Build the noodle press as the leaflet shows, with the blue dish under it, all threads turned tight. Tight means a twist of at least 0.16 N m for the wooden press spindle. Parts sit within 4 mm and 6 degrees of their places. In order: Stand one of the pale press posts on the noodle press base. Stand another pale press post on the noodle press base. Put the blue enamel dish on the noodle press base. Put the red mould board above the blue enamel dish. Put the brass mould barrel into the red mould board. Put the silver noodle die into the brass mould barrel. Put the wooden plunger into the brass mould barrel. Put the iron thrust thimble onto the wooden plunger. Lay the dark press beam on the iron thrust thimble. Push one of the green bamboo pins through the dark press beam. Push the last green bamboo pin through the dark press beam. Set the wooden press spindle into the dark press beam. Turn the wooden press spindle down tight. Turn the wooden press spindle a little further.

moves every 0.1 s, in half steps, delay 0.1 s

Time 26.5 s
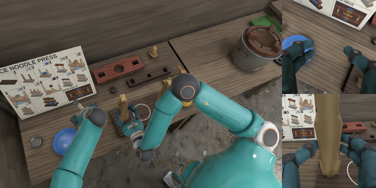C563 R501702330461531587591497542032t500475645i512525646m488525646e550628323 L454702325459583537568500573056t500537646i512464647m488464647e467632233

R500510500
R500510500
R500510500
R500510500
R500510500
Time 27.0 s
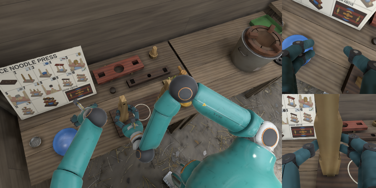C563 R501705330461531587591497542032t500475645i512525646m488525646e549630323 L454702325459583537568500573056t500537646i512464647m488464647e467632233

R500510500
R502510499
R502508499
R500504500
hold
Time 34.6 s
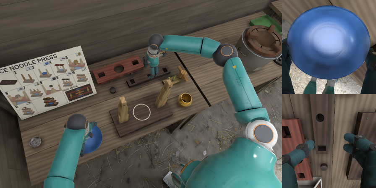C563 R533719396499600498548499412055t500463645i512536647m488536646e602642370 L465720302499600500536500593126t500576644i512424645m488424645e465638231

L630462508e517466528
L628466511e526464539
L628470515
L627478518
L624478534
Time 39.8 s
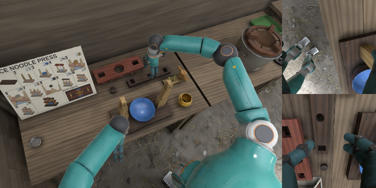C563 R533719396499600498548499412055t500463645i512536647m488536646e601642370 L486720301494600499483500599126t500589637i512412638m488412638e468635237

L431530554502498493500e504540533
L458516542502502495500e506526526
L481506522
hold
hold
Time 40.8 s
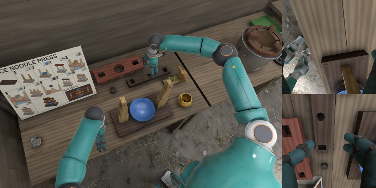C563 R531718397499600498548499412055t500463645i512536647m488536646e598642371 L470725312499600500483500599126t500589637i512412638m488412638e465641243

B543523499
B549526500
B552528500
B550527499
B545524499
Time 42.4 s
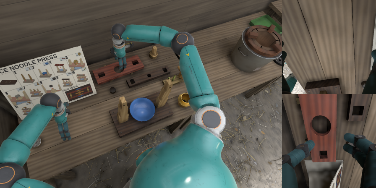C563 R491719408499600498547499412055t500463645i512536647m488536646e559642382 L430726323499600500483500599126t500589637i512412638m488412638e425641254

R494548534501502497500t500484500i500516500m500516500
R496564534501502497500t500480500i500523500m500523500
R497560525t500474500i500526500m500526500
R499538513502500499500t500482500i500516500m500517500
Rt500489500i500511499m500511499
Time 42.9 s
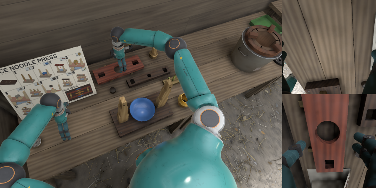C563 R490732415501600499547499412109t500437646i512563647m488563647e552651381 L430726323499600500483500599126t500589637i512412638m488412638e425641254

Rt500495499
R500500500t500496500
hold
Rt500499500m500501500
R500502500t500507500i500496500m500495500
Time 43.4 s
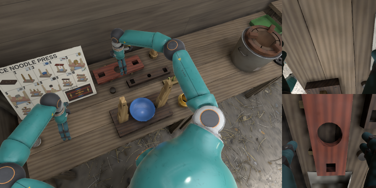C563 R490732415501600499547499412124t500428646i512570647m488569646e552651381 L430726323499600500483500599126t500589637i512412638m488412638e425641254

R500512500t500506500i500495500
R498526501t500505500i500495500m500495500
R498542501t500503500i500495500m500495500
R500550500i500495500m500495500
R500546500t500502500i500495500m500495500
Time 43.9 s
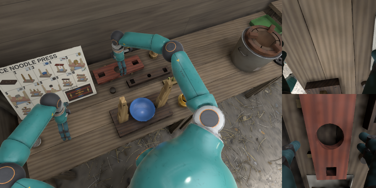C563 R490739415501600499547499412109t500435646i512562647m488562647e550656381 L430726323499600500483500599126t500589637i512412638m488412638e425641254

R500534500t500503500i500495500m500495500
R500518500t500503500i500495500m500495500
Rt500503500i500495500m500499500
Rt500503499i500501500
Rt500504499
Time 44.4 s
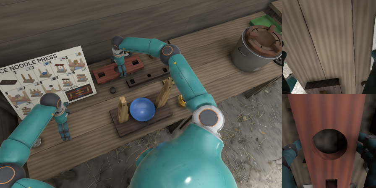C563 R490745415501600499547499412100t500440646i512557646m488557646e549659380 L430726323499600500483500599126t500589637i512412638m488412638e425641254

Rt500504500
Rt500504500
Rt500508501i500492501m500492501
Rt500517501i500485501m500484501
Rt500526500i500478501m500477501
Ri500480501
Rt500527499i500480500m500478500
Rm500479500
hold
R500498500
R502480499
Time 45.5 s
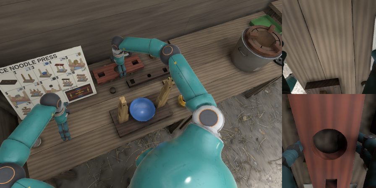C563 R490745415501600499547499412093t500444646i512555647m488555647e549659380 L430726323499600500483500599126t500589637i512412638m488412638e425641254

R503454497500502500500
R510418481
R519392461
R527380447498502501500
R529382437e561418502
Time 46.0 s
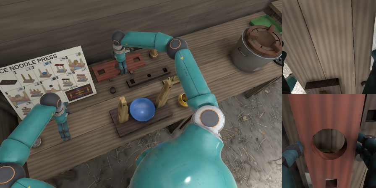C563 R493727410500600500546500411094t500444646i512555647m488555647e561644383 L430726323500600500483500599126t500589637i512412638m488412638e425641254

R532386432499502498500
R530388428499502498500
R533394425497502499500
R534394422
R535396418497502499500
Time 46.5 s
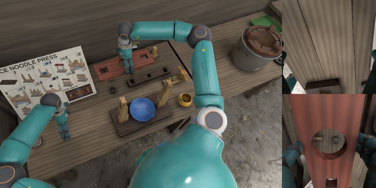C563 R501697391501600499544499410094t500444646i512555647m488555647e576628380 L430726323500600500483500599126t500589637i512412638m488412638e425640254

R536400415
R540406410e541458480
R545414406500502500500
R551428399
R555442393
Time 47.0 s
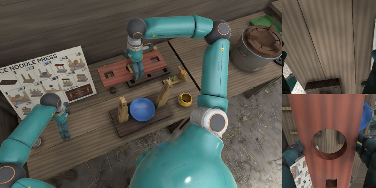C563 R512673368501600500543500410094t500444646i512555647m488555647e588618376 L430726323500600500483500599126t500589637i512412638m488412638e425641254

R558470394
R557494403
R541516433e519496493
R522526464e507498495
R507520484
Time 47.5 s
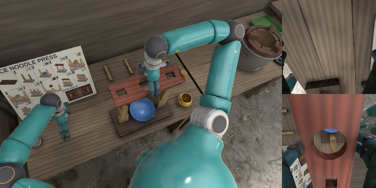C563 R526670345501600501542500409094t500444646i512555647m488555647e595617374 L430726323499600500483500599126t500589637i512412638m488412638e425641254

hold
hold
hold
R500498500499498498500
R500502500
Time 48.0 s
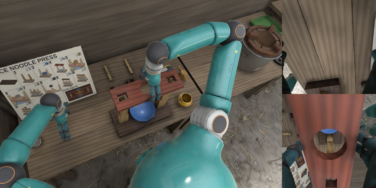C563 R526672344502600500543499410094t500444646i512555647m488555647e594617374 L430726323499600500483500599126t500589637i512412638m488412638e425641254

R500504500500498500500
R500506500
R500506500
R500506500
R500506500
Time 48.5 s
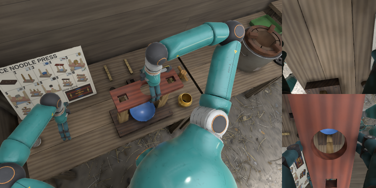C563 R526675344502600500544499410094t500444646i512555647m488555647e594617374 L430726323499600500483500599126t500589637i512412638m488412638e425641254

R500508500
R500508500
R500506500
R500506500
R500508500
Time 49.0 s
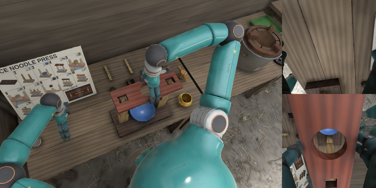C563 R526677344502600500544499410094t500444646i512555647m488555647e594618374 L430726323499600500483500599126t500589637i512412638m488412638e425641254

hold
R500500500
hold
hold
R499508498
R499520498
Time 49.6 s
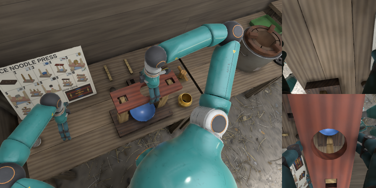C563 R526678344502600500544499410094t500444646i512555647m488555647e594619375 L430726323499600500483500599126t500589637i512412638m488412638e425641254

R500540500
R500556500501500502500
R502568499
R502574499e486516508
R500578500
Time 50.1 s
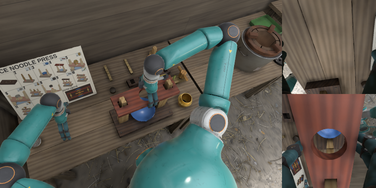C563 R526693344501600500544499410094t500444646i512555647m488555647e592623377 L430726323499600500483500599126t500589637i512412638m488412638e425641254

R500578500
R500574500
R500564500
R500544500
R500526500
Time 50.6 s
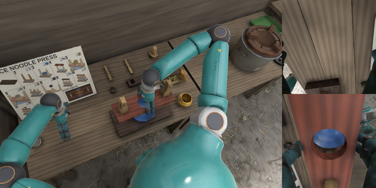C563 R527712344501600499544499410094t500444646i512555647m488555647e587629380 L430726323499600500483500599126t500589637i512412638m488412638e425641254

R499510498
hold
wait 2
R500502500t500513501i500490501m500489501
R500504500t500499500i500500501m500500501
Rt500499500i500501500m500501500
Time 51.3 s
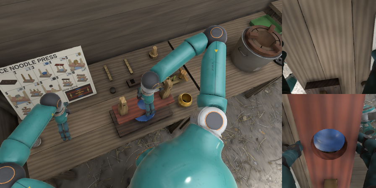C563 R526715344501600500544499410096t500443646i512556647m488556647e586630381 L430726323499600500483500599126t500589637i512412638m488412638e425641254

Rt500498500i500502500m500503500
Rt500497500i500503500m500503500
R500498500t500492500i500508500m500508500
R500480500t500492500i500508500e504484494
R501454502
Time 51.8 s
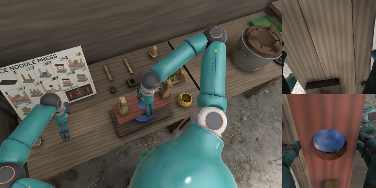C563 R526713344501600499544499410111t500435646i512564647m488564647e587629380 L430726323499600500483500599126t500589637i512412638m488412638e425641254

R504422505
R512396508499498498500
R526386518497492497500
R545390528493492494500
R570410537490504491500
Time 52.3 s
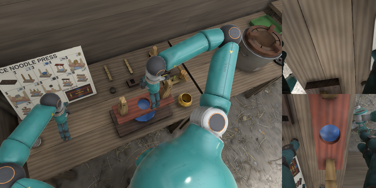C563 R533685349503600497547496412115t500433646i512566647m488565647e601624375 L430726323500600500483500599126t500589637i512412638m488412638e425641254

R589436543489518487500
R607472545487536483500
R616504541491552482500
R616534535495562481500e593554451
R610556529498566479500e585558448
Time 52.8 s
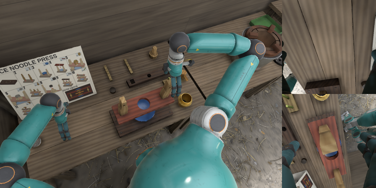C563 R559682358512598486512484402115t500433646i512566647m488565647e627634365 L430726323500600500483500599126t500589637i512412638m488412638e425641254

R601572523501570480500e576550441
R593582520505572481500e571534434
R584592517508572482500e557524437
R572600515507570484500e547514443
R558608512508564486500e528506461
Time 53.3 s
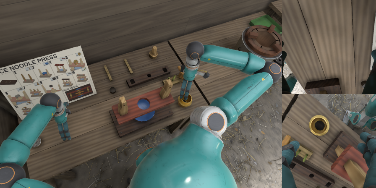C563 R583705363516597479447491416115t500433646i512566647m488565647e644644348 L430726323499600500483500599126t500589637i512412638m488412638e425641254

R545606511508554488500e514500480
R524582508506536493500e499496498
R510556503503518497500e496496506
R503528501501508497500
hold
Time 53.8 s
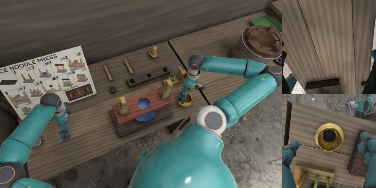C563 R590724364516596478423498436115t500433646i512566647m488565647e644643347 L430726323499600500483500599126t500589637i512412638m488412638e425641254

hold
hold
R497506499t500505500i500497500m500497500
R497516499502500499500t500513500i500489500m500489500e491488510
R497526499e485480517
R497534499502500499500i500490499m500490499
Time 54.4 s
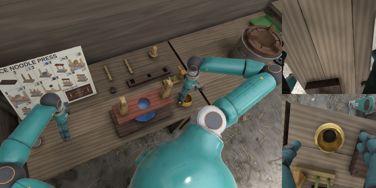C563 R589727364516596479424499436097t500443646i512558647m488557647e643641349 L430726323499600500483500599126t500589637i512412638m488412638e425641254

R498538501t500504500i500490500m500490500
R500536500t500504500i500489500m500489500
R500528500t500506500i500488500m500488500e483490517
R500520500t500507500i500489500m500488500e486488514
R500510500t500508500i500488500m500488500
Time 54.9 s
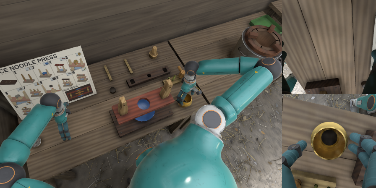C563 R589735364517596479423499436076t500450646i512543647m488542647e638638354 L430726323499600500483500599126t500589637i512412638m488412638e425641254

Rt500508500i500489500m500495500
Rt500508500i500495500m500500499
Rt500508500i500501500m500501500
Rt500502499i500497499m500497499
Rt500510498i500488498m500490499
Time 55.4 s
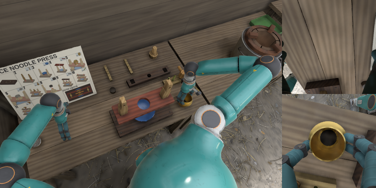C563 R589736364516596479423499436060t500459646i512536647m488538646e638638354 L430726323499600500483500599126t500589637i512412638m488412638e425641254

Rt500518496i500481496m500483497
Rt500521496i500480496m500484497
R500496500t500523495i500479495m500483497 Lt500495503i500504503m500505503
R500478500 Lt500488508i500512508m500513508
R497454499 Lt500488508
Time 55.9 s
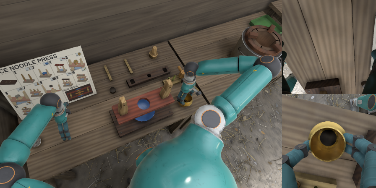C563 R589735364516596479423499436056t500460645i512533647m488533646e639638353 L430726323499600500483500599126t500586638i512414639m488414639e425641254

R490418491498500501500 Lt500489506i500512506m500511506
R484386480494498500500e524510467 Lt500489502i500513503m500511503
R476372471491498499500e517512478 Li500512501m500511501
R468374461489496500500e501506497 Li500513500m500513500
R458382452487494501500e488502518 Lt500498500i500512500m500511500
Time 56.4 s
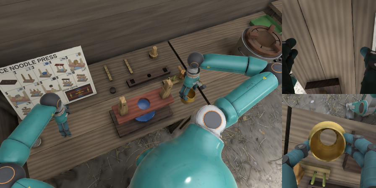C563 R584706358517595474425496434056t500460645i512533647m488533646e644639347 L430726323499600500483500599116t500569646i512436647m488436647e425641254

R448388449487494501500e472498539 Lt500493500i500512500m500512500
R436396445489492500500e455486556 Lt500491500i500512500m500512500
R426404443491490499500e434472568 Lt500490500i500505500m500510500
R412416444494488500500e414464578 Lt500491500i500505500m500505500
R399428449496488501500 Lt500491500m500502500
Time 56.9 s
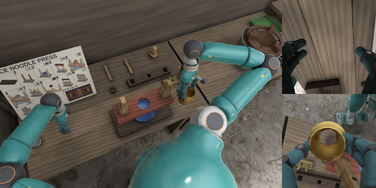C563 R570681345519593469430491429056t500460645i512533647m488533646e630635362 L430726323499600500483500599092t500558646i512450647m488451647e425641254

R383450457501488502500 Li500501500
R373476472505486502500 Lt500499500i500505500m500505500
R373508493510486503500 Lt500499500i500501500m500501500
R378540513513486501500e365478535 Lt500498500i500503500m500502500
R399572528513490501500e391496523 Lt500489500i500506500m500506500
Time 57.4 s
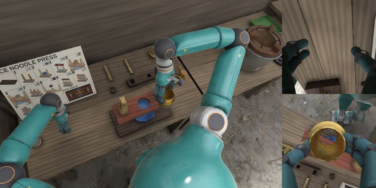C563 R539675338522595477440495420056t500460645i512533647m488533646e593624377 L430726323499600500483500599082t500552646i512454647m488454647e425641254

R425588533511492502500 Lt500497500i500499500m500499500
R456580525509496501500 Li500497500
R482558513 Lm500496500
R494532507
R499510503501500502500
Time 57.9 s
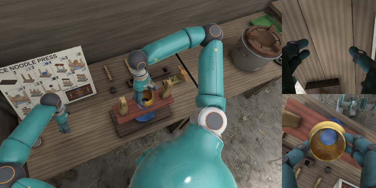C563 R525694344523596485444501417056t500460645i512533647m488533646e581628380 L430726323499600500483500599079t500548646i512453647m488453647e425641254

hold
hold
R500500500501500502500
R502502499502500506500
R504504499502500506500
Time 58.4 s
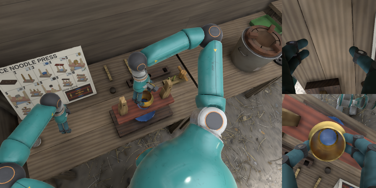C563 R525695344522597486444500417056t500460645i512533647m488533646e582628380 L430726323499600500483500599079t500548646i512453647m488453647e425641254

R502506499
R500508500
R500508500
R500508500
R500508500
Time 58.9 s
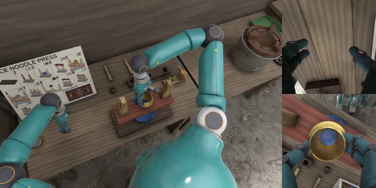C563 R525697344520597486444500417056t500460645i512533647m488533646e582629381 L430726323499600500483500599079t500548646i512453647m488453647e425641254

R500510500
R500508500
R500508500
R500508500
R500508500
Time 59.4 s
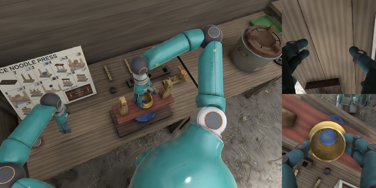C563 R525700344520597486444500417056t500460645i512533647m488533646e582630381 L430726323499600500483500599079t500548646i512453647m488453647e425641254

R498508501
R498508501
R500508500
R500508500
R500508500
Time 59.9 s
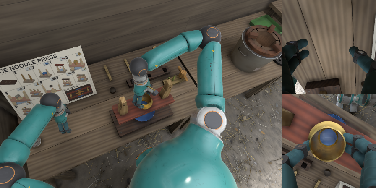C563 R525703344520597486444500417056t500460645i512533647m488533646e581632381 L430726323499600500483500599079t500548646i512453647m488453647e425641254

R500508500
R500508500
R500508500
R500510500
R500510500
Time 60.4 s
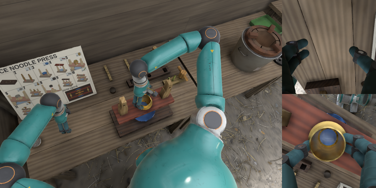C563 R525706344520597486444500417056t500460645i512533647m488533646e581633382 L430726323499600500483500599079t500548646i512453647m488453647e425641254

R500508500
R500504500
hold
R500500500
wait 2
R500504500t500512498i500490498m500491498 L482498492500496500500
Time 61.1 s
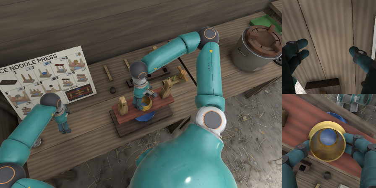C563 R525708344520597486444500417056t500460645i512533647m488533646e580633382 L430726323499600500483500599079t500548646i512453647m488453647e425641254

R500506500t500499500i500499500m500499500 L459496482499492498500
Rt500499500i500501500m500502500 L424492465499488498500
Rt500498500i500503500m500503500 L398492453499484498500
Rt500497500i500504500m500505500 L386496443499480498500
R500502500t500493500i500511500m500512501 L385506441500480500500
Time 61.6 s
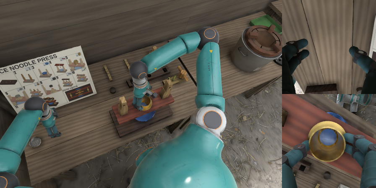C563 R525708344519597486444499417060t500457645i512535647m488534646e580634382 L412725315501600499473501596079t500548646i512453647m488453647e421642244

R496484501t500491500i500513500m500518501 L392524441501480502500
R494464507t500495500m500519501e500480494 L405540447501482502500
R492446518503502501500t500499500m500507500 L434544463501488502500
R491444533503502503500m500499500 L468540482501494502500
R494460567507504508500t500501500 L492526495
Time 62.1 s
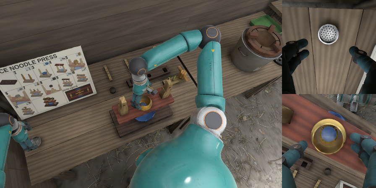C563 R524700347519597487443500418083t500449645i512548647m488551647e583630381 L389733302501600500459500591079t500548646i512453647m488453647e418650239

R499482599513508512500
R507508613519512516500
R514530615521514520500
R521550610524516523500
R528560605527518526500
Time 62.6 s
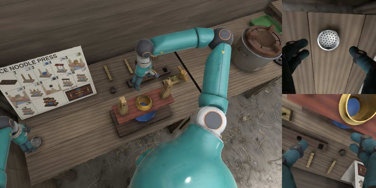C563 R524701374504600500435502424081t500450645i512548647m488549647e598633379 L388735302500600500459500591079t500548646i512453647m488453647e418650239

R533566597525518527500
R537564584525516527500
R531548563521512522500
R521530539515508516500
R511514517507504508500
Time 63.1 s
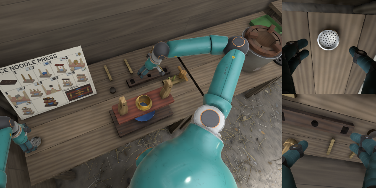C563 R532716397483596522424501435081t500450645i512548647m488549647e613636374 L389735302500600500459500591079t500548646i512453647m488453647e418650239

hold
R500502500501500502500
hold
hold
L500508500t500495500i500504500m500504500
